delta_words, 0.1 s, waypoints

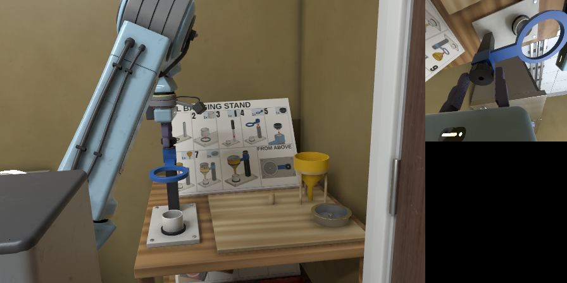R -125 198 855, -1 100 0, -1 0 -100, 48. Base. Camera 1258, -1 23 97, 100 5 0

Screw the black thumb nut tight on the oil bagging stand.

R right 11 away 4 ccw 30 B500499500
